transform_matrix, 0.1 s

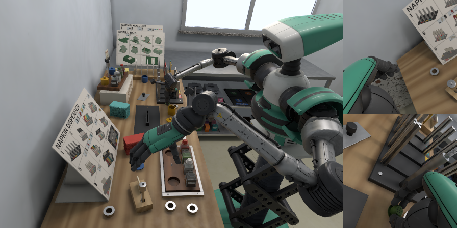R 461 -471 44, 0 0 -100, -15 -99 0, 14, tips 15 31 124, 24 58 125, 6 61 125, -10 40 60, -21 39 54. L 559 321 303, 0 -1 -100, -100 0 0, 96, tips 15 12 123, 21 -106 124, 4 -106 125, -13 -107 122, -28 -104 102. Base. Camera 587 791 751, -11 -84 -53, -99 8 7
right matrix: 0.989 -0.145 0.004 0.461 -0.145 -0.989 0.004 -0.471 0.004 -0.004 -1.000 0.044; gripper: 0.014; thumb: 0.015 0.031 0.124; index: 0.024 0.058 0.125; middle: 0.006 0.061 0.125; ring: -0.010 0.040 0.060; little: -0.021 0.039 0.054
left matrix: -0.002 -1.000 0.002 0.559 -1.000 0.002 -0.005 0.321 0.005 -0.002 -1.000 0.303; gripper: 0.096; thumb: 0.015 0.012 0.123; index: 0.021 -0.106 0.124; middle: 0.004 -0.106 0.125; ring: -0.013 -0.107 0.122; little: -0.028 -0.104 0.102
base: 0.000 0.000 0.000

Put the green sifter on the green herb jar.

right matrix: 0.999 -0.042 0.004 0.459 -0.042 -0.999 0.004 -0.458 0.004 -0.004 -1.000 0.097; gripper: 0.000; thumb: 0.017 0.041 0.122; index: 0.023 0.053 0.123; middle: 0.006 0.058 0.123; ring: -0.010 0.040 0.058; little: -0.021 0.040 0.053
left matrix: -0.002 -1.000 0.002 0.558 -1.000 0.002 -0.005 0.321 0.005 -0.002 -1.000 0.303
